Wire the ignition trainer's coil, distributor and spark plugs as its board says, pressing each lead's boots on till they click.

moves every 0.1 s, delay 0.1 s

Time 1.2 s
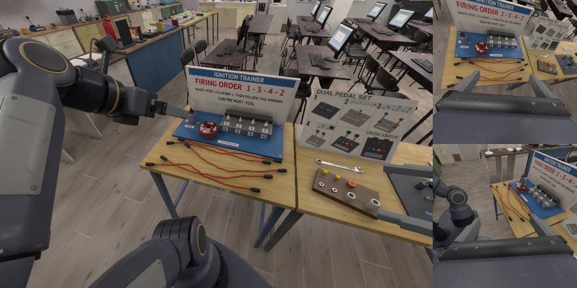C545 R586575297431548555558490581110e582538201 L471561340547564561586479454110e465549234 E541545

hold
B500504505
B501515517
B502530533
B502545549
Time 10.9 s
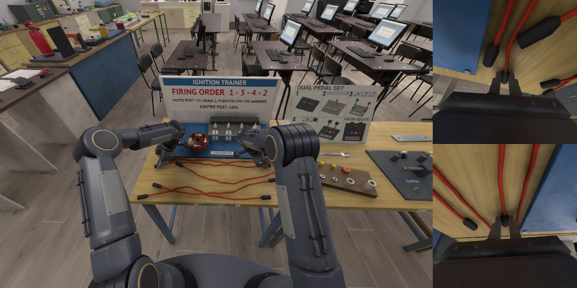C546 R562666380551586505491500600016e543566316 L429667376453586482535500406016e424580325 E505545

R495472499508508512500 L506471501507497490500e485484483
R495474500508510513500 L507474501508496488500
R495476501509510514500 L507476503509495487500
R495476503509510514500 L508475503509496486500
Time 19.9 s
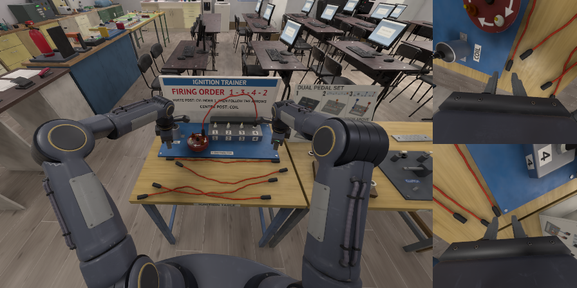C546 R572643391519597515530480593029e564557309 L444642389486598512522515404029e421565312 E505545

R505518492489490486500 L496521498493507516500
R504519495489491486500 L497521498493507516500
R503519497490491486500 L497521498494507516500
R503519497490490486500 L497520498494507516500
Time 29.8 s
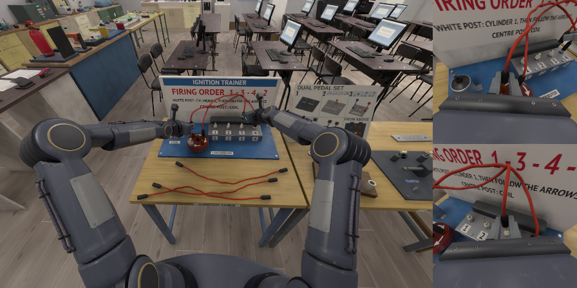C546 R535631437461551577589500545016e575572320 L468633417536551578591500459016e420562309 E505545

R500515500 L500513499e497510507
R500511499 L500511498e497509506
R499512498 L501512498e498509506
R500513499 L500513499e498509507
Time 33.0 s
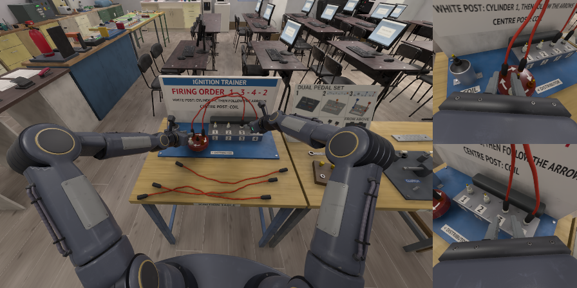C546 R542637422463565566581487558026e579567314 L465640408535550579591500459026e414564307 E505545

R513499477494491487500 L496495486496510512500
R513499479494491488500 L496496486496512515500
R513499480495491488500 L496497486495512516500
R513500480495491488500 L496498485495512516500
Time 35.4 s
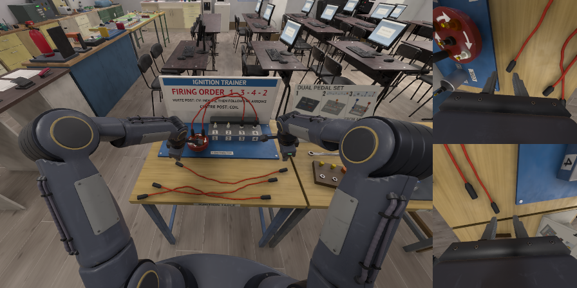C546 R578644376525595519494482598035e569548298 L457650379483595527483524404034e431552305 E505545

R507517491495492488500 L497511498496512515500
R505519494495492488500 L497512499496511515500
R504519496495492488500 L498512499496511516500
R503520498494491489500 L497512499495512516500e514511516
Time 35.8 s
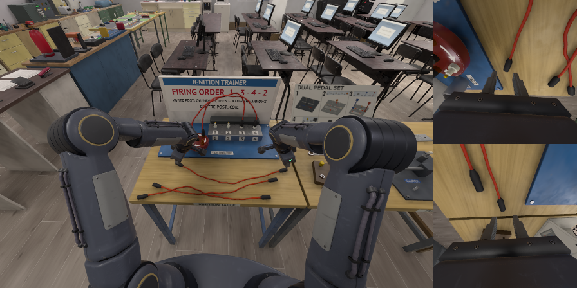C546 R581652373539591515481492598035e564550301 L455655379468591525464512408034e437555311 E505545

R502518499495492490500e487512516 L497510499496511514500
R501511499497495493500e492509511 L498506499497507509500
R500504499
hold
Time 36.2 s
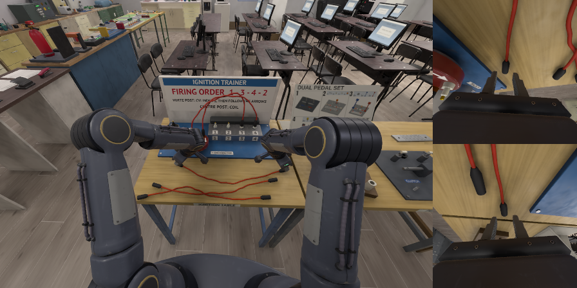C546 R582658373548586515471500596035e559554306 L455659379456587524451500413034e442559316 E505545

hold
R500511498500500500500 L500510499
R499521498 L499520498
R499522498 L499521498
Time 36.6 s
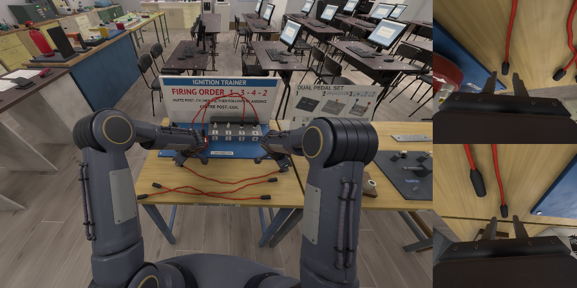C546 R582661373549586515471500596035e558555308 L455661379456587524451500413034e443559317 E505545

R500514499 L500513499
L500505499
L500502499
R500499499
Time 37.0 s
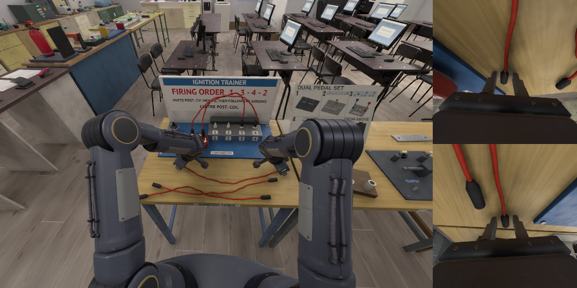C546 R582666373549586515471500596035e556558311 L454667378456587524451500413034e444562319 E505545

R500500499500500500465 L500499499500501500466
hold
R500499499
hold
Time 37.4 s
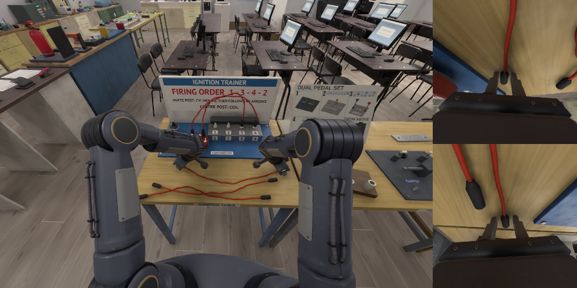C546 R582667373549586514471500596035e556558311 L454667378456587525450500413019e444562319 E505545

hold
hold
hold
hold
R498485499501501503500 L501490499502497497500
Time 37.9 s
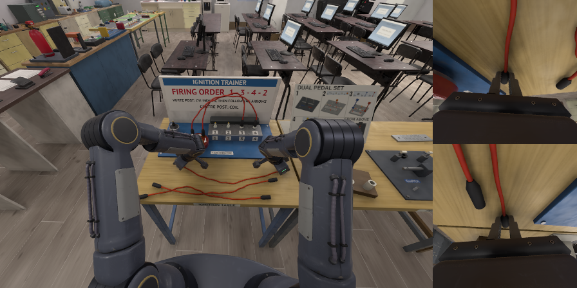C546 R582666373549586514471500596016e556558311 L454667378456587525450500413016e444562319 E505545

R495471499502503506500 L503481498503494493500
R492463498503505510500 L504475498504491489500
R490465499503507513500 L505476498505489487500
R486467501504507514500 L504476499506488486500
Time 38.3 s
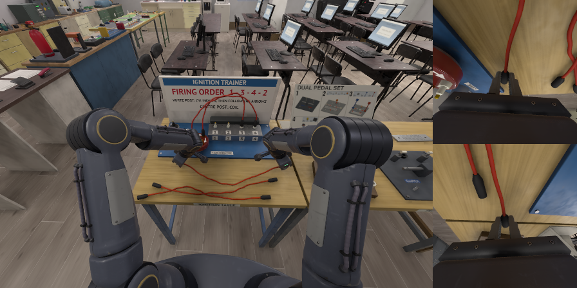C546 R579656372540590515476495597016e561553305 L456660378463590525459509409016e441558315 E505545

R480470503504507515500 L505476499506488485500
R474474505504507514500 L503476501505488485500
R470478507503508514500 L502476503506487485500
R467484508503507514500 L500477505506488485500
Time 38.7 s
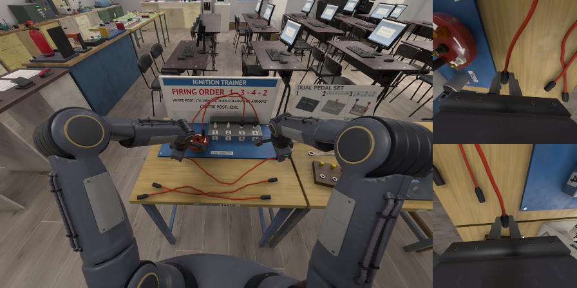C546 R571644374523596516488486598016e567548298 L457650379478593528479523405016e435553308 E505545

R465486509504507515500 L499478507506488485500
R465488510504507515500 L496479510505488485500
R463489510504508515500 L495480513506487485500
R464491510504507514500 L494482515506488485500e486501493
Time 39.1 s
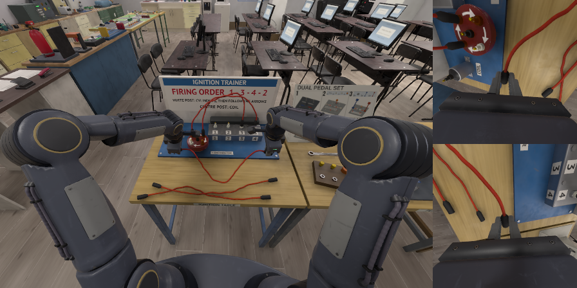C546 R556639378505598519502481598016e568547297 L456641382492594533502533406016e430550301 E505545

R463491510504507514500 L493483516506488485500e486502495
R463492511504507515500 L491485517506487485500e487503496
R463492511504508515500 L491486518506487485500
R464494511504507514500 L491487518506488486500
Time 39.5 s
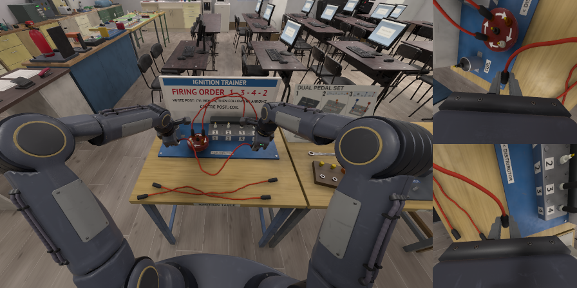C546 R541635382487596524516478596016e568548298 L453635389505591541526539411016e425550298 E505545

R463493511504507514500 L491487518506488486500
R464494511504507514500e501505507 L491488518506488485500
R464493511504507514500 L490489518506488485500
R465494511504507514500 L490489519506488486500
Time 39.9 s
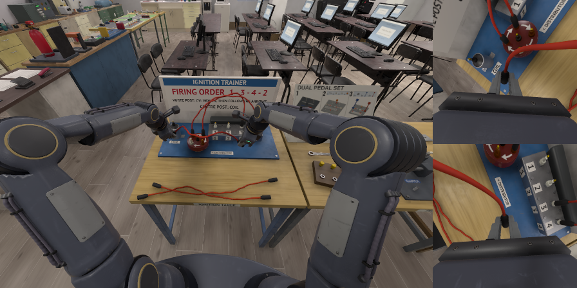C546 R526633387471591531531478593016e567549300 L449630397515585551549538421016e421552297 E505545

R465494511504507515500 L490489519506488486500
R465494511504507515500 L490489520506488485500
R465493512504507514500 L490489520506488485500
R465493512504507514500 L491490520506488486500
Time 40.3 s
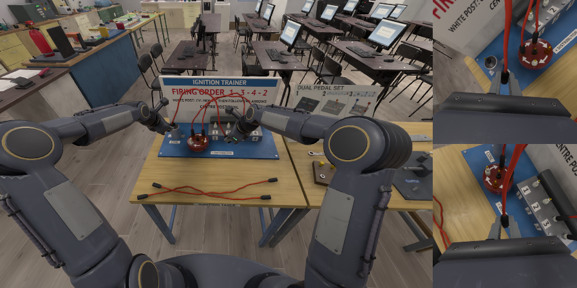C546 R511631392457582538544482588016e566551303 L444626406523576561569532435016e417554297 E505545

R465493512504507514500 L491491521506488486500
R465495513504507515500 L492491522506488485500
R465495513504507514500 L492492523506487485500
R467496514504507514500 L495494523506487486500
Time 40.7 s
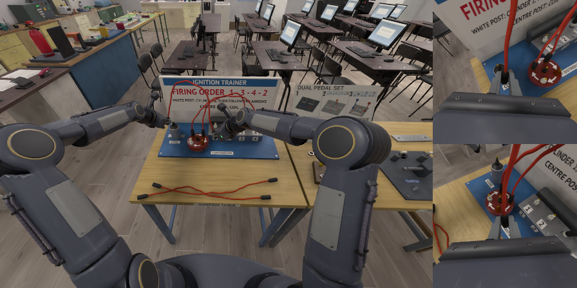C546 R496629397446570547556488582016e564554306 L440623415526565571584521450016e414558299 E505545

R467495515504507514500 L497497523506488486500
R468498517504508515500 L500499524506488485500
R470501518504507514500 L503502522505488486500
R474505519503505510500 L506504520504491490500
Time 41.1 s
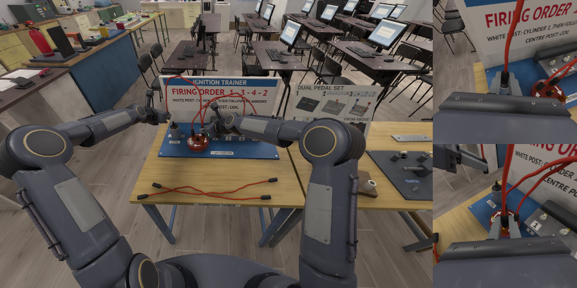C546 R482628403439556556566497575016e561560312 L439622425525554581594506467016e413562304 E505545

R479507518502503506500 L507505518503495495500
R487504511 L504504510
L502500503
R501498499
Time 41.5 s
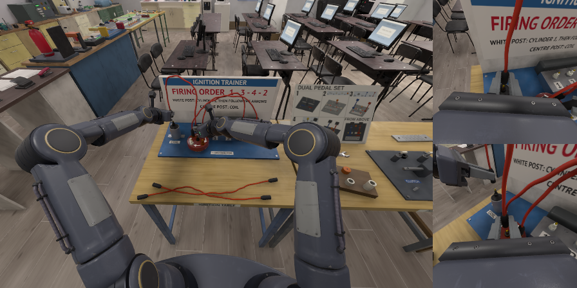C546 R475631409437550559569500573016e557568319 L440624431523550584596500474016e415566309 E505545

hold
hold
hold
R502499499
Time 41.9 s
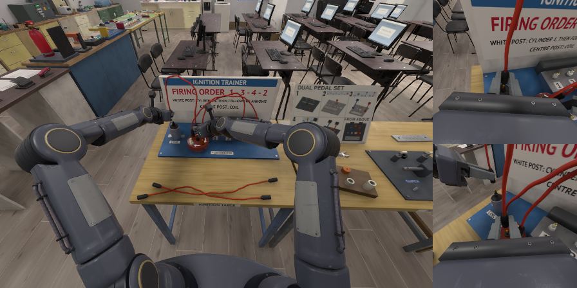C546 R475631409437550559569500573016e556568319 L440624431523550584596500474016e415566309 E505545

hold
hold
hold
hold
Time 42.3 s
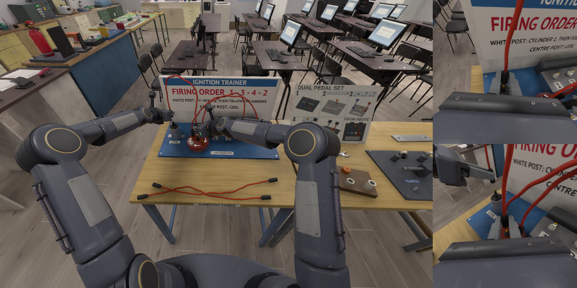C546 R475631409437550559569500573016e557568319 L440624431523550584596500474016e415566309 E505545

R502508498 L501506499
R502516498501500500500 L501514500501500500500
R502518498 L502516500
R501514499 L502513499
R501511498 L501510498
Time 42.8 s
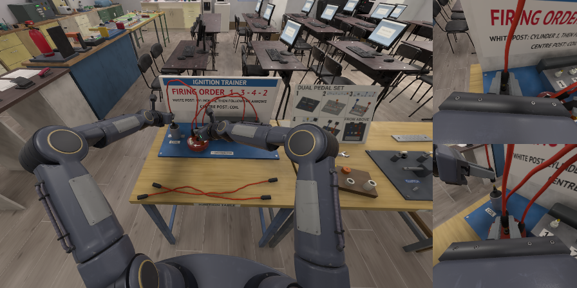C546 R475636409437550560569500573016e558571321 L441629431523549584596500474016e414568311 E505545

R501512498 L500512498
R501513499 L500513499
R501513499 L501513499499500500500
R501514499499500499500 L501514499
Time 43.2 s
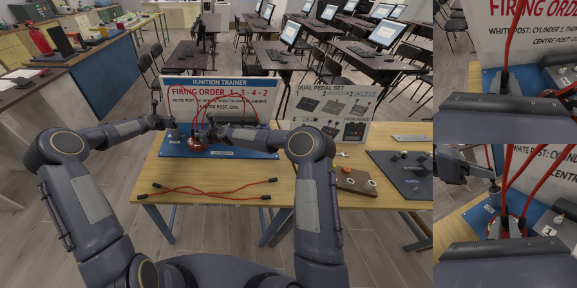C546 R475641409437550560569500573016e560575323 L440634431523549584596500474016e412571312 E505545

R501518499497500498500 L501518498497500501500
R501518499 L500519498496500501500
R501521498497499497500 L500521498
R501520499 L500521498
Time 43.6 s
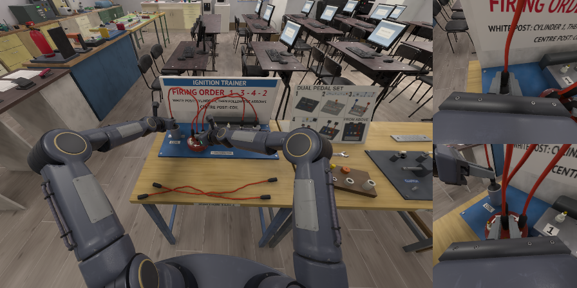C545 R475644410437550560569499572016e560577326 L440636432522548585597501474016e412573315 E505545

L500517498495501501500
R501517498496500497500
hold
hold
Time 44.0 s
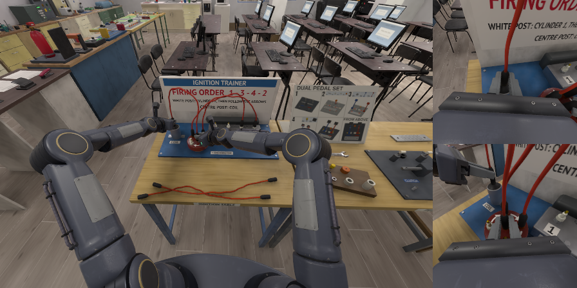C545 R475644411437550560569499573016e559578327 L440637433522549584597501474016e412573315 E505545

R501507499498499499500 L501507499498500500500
R501499499499499500500 L501499499499500499500
R500497499 L501497499
R500497499500500500500 L501496499500500500500
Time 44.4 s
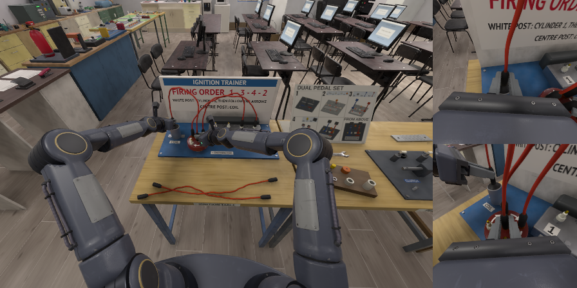C546 R475644410437550559568500573016e560577325 L440636432522549584597500474016e412573314 E505545

hold
hold
R500498499501500500510 L501498499501500500510
R501499499 L501499499
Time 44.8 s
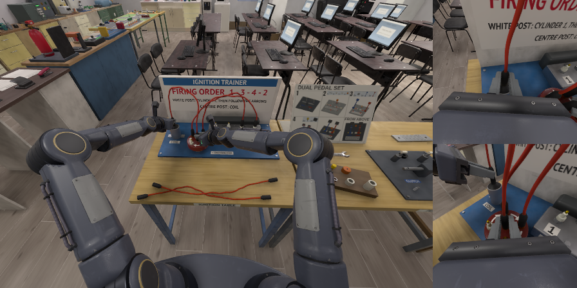C546 R475644409437550559568500573016e560577324 L441636431523549584597500474016e412572313 E505545

R501500499
L501500499
R502501498 L500501497
R504499495 L499500494
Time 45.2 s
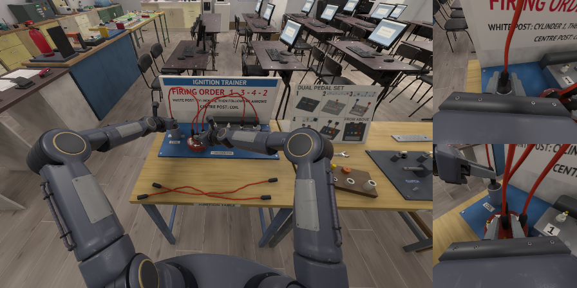C546 R475644409437550559568499573026e560577324 L441636431523549584597500474026e412572313 E505545

R513492487499500499500 L496493485499501501500
R521485479499499497500 L494487475498503503500
R525485476498496492500 L494485471496507508500e493483479
R526490477496494488500 L495490471494510512500
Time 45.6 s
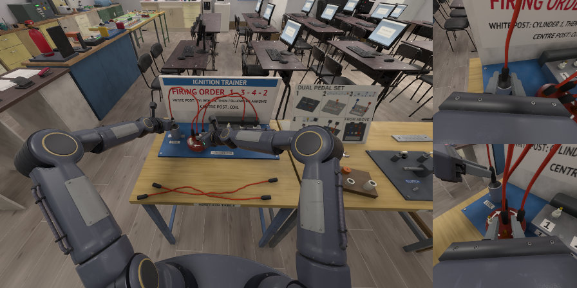C546 R480641405438551559568499573026e564572321 L439634426523550583596502472026e410569308 E505545

R527493479495493486500e496472478 L496494472493511514500
R528495479495493486509 L497495471493511514509
R530497480495493486500 L499497470493512514500
R530498481496493486500 L499500469492512514500
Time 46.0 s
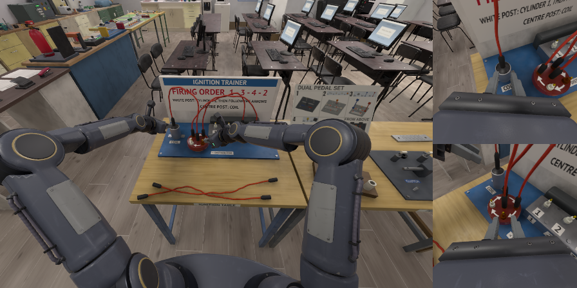C546 R491638397443565550560491580026e564560312 L438631414525562575589515458026e410562300 E505545

R531500481496493485500 L499502468492512514500
R531501481495493485500 L500502469492511514500
R530501481495493486500 L499503470493511514500
R531501482495493486500 L500504470493512514500
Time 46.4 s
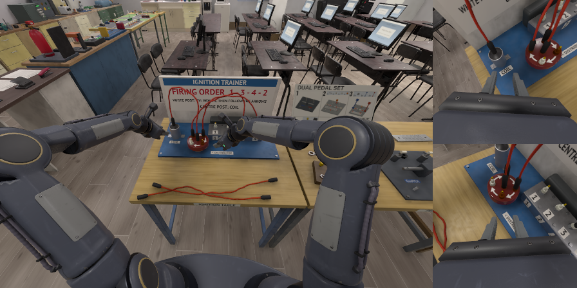C546 R503638389453578541549485586035e564553305 L437632402523574563577526442035e412556294 E505545

R532501482496493485500 L500504469493512514500
R532501482496493485500 L500505469492511514500
R532502482496493486500 L500505469492511514500e504492491
R532502482495494486500 L500505469493511514500
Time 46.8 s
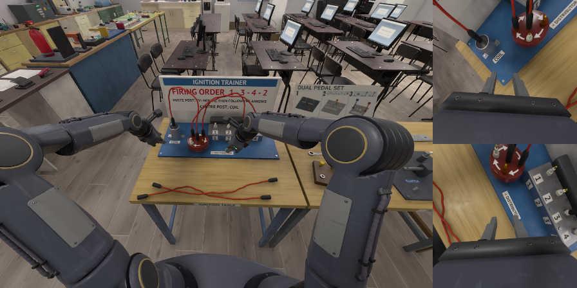C546 R516638383467589532536481591035e564549300 L437634390516584551560532427035e415551289 E505545

R532502482495494486500 L499505469493512514500
R532501482495493485500 L500505469492512514500
R532502483496493486500 L500505470492511513500
R532502483496493486500 L500506470493511514500
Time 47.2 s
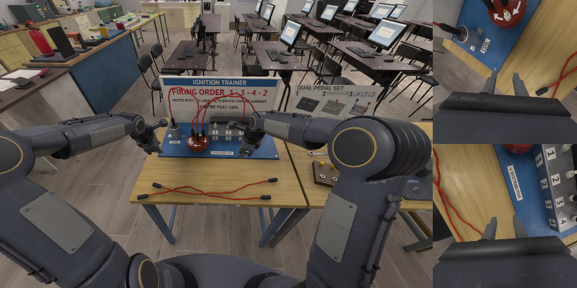C546 R529639376483596524524480595035e563546297 L437636377507592540541534415035e417548286 E505545

R532502483495493486500 L499507470493511514500
R533503483495493485500 L499507470493512514500
R532504483496493485500e501498496 L499508471492512514500
R532504483496493485500 L499509471492511514500
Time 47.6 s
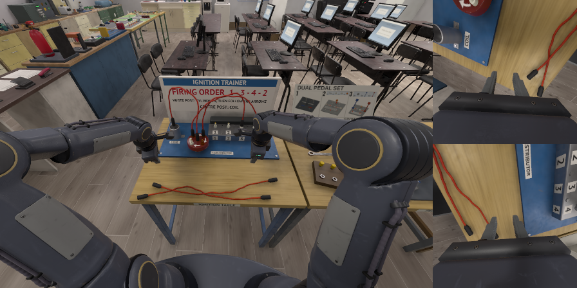C546 R543641370501598518510482598035e563545294 L437639366494595530520530407035e420545283 E505545

R533505483495493486500 L499510472492511514500
R532507483495493486500 L499512473493511514500
R531511484496494485500 L498516476493512514500
R528514485496493485500 L498520480493512514500
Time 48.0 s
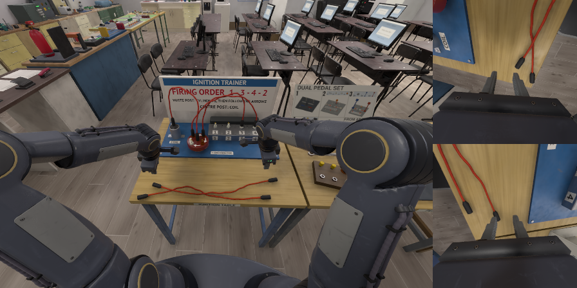C546 R556643364519597513497487599035e563544292 L436643355479596521499521402035e422544282 E505545

R520520489496493486500 L498522487493511514500
R515526493495493486500 L499524492493511514500e503513530
R509529496496494486500 L498525496493511513500
R504525498496494488500 L497523498494510512500
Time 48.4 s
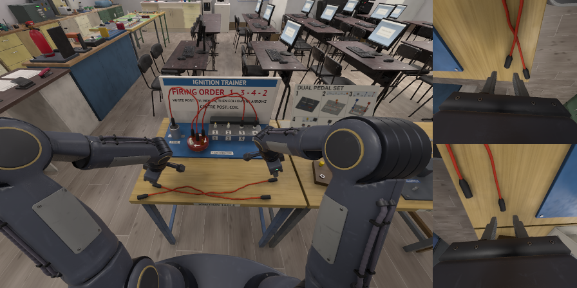C546 R565651360538592511485495599035e558546296 L436652349464592516480509403035e424547291 E505545

R502515498498496492500 L499514499496506508500
hold
R501500499
hold
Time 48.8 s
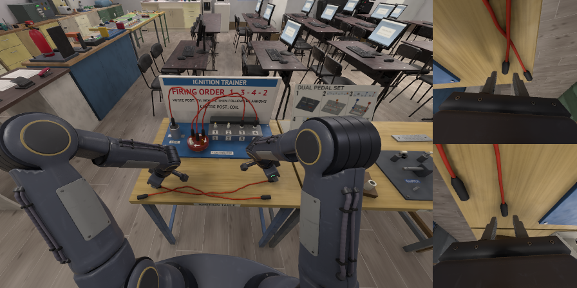C546 R566658359548587510479500598035e551549301 L435659348455588514470500405035e426551299 E505545

hold
L500499499
R499500499
hold
hold
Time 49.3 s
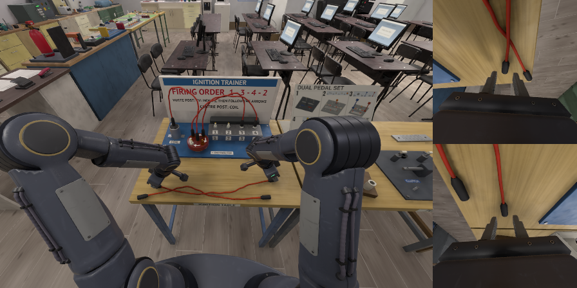C546 R566658359548587510479500598035e551549301 L435659348455588514471500404035e426551299 E505545

hold
R500511499 L500511499500501500500
R499521499 L499521499
R500522499 L499521499
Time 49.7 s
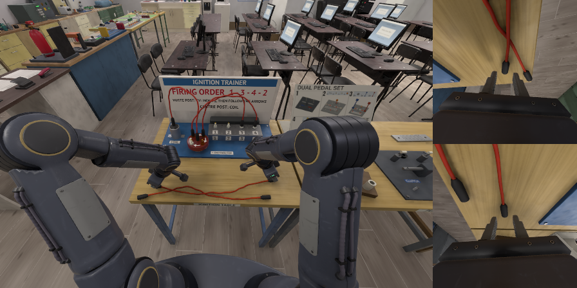C546 R566660359547587510479500598035e550550302 L435660349455588514470500405035e426551300 E505545

R500514499 L500513499
R501506499 L500505499
hold
hold
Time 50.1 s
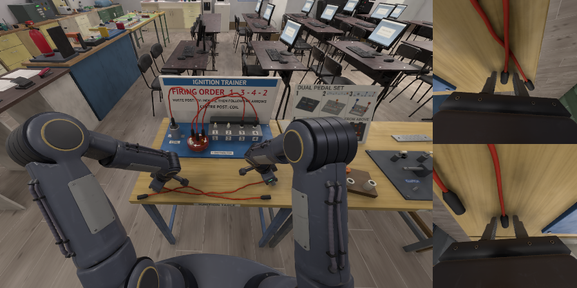C546 R566666359548587510479500598035e548553305 L435667348455588514470500405035e426554304 E505545

R500499499500500500465 L501499499500500500465
hold
hold
hold
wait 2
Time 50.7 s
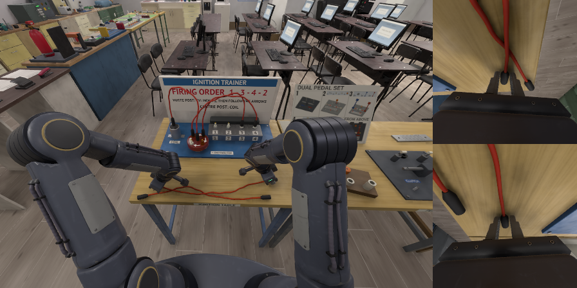C546 R566666359548587510479500598017e548553305 L435667348455588514470500405017e426554304 E505545

hold
R500500499
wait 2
R498485499501502504500 L502489499502497496500
R495470499503504508500 L504479499503495492500
R493461500505507512500 L505473498505492488500
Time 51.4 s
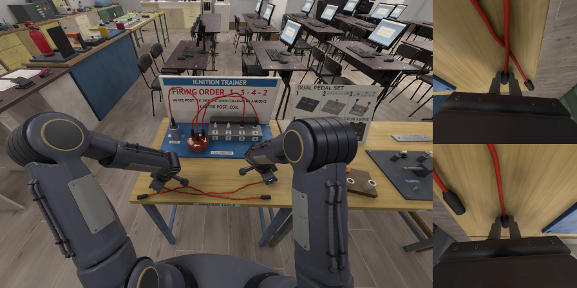C546 R566665359547588510480500598016e549552304 L435666348457589514471501404016e426553303 E505545

R491464501506508514500 L506474499506490486500
R488466508506509515500 L507474500506489485500
R484468513506509516500 L508474501507489484500
R480473519506509516500 L509474504507489484500
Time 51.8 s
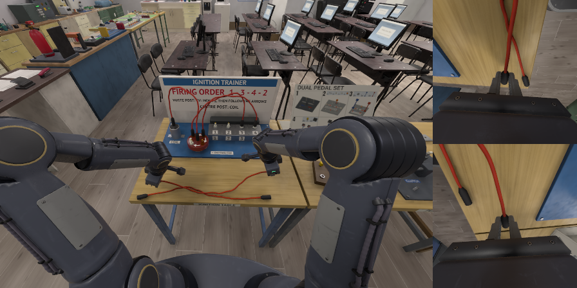C546 R562650360531594513492489599016e559545294 L437655348471594517485513402016e423547290 E505545

R477477523506509516500 L509475506506488484500
R477482526506509515500 L510477510506489484500
R475485529507508516500 L512479513507489483500
R475488529507508515500 L513481516507489484500
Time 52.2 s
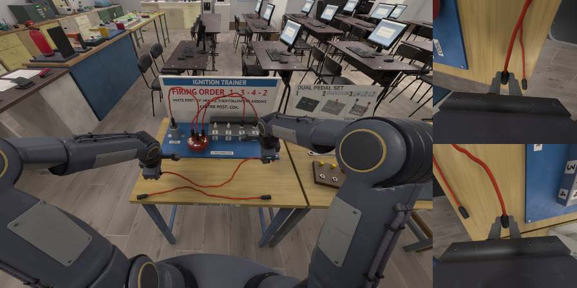C546 R552640369511598517508482598016e563544293 L441645351490597523505524403016e422543279 E505545

R475489530507509516500 L514483518506489484500
R475490530506509516500 L515486520506489484500
R475490531506509516500 L515487522507489484500
R474491531507509516500 L515489523507489484500
